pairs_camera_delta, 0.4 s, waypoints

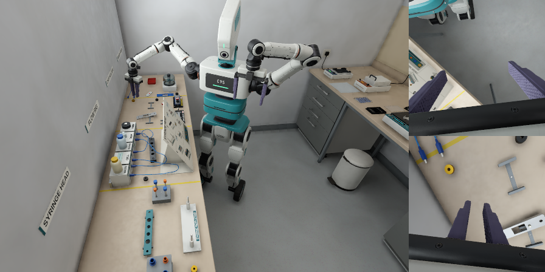R -538 -322 1755, -9 75 65, 91 34 -26, 26. L 222 -188 1148, -2 77 63, 90 29 -33, 128. Base. Camera 985, 2 -77 -63

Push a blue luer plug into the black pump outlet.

R: position x=-64 y=-99 z=+107 rotation rx=+1.1 ry=-19.7 rz=-13.3 | L: position x=+0 y=+0 z=+0 rotation rx=+0.0 ry=+0.0 rz=+0.0 | base forward=+0 left=+0 turn_left=+0.0
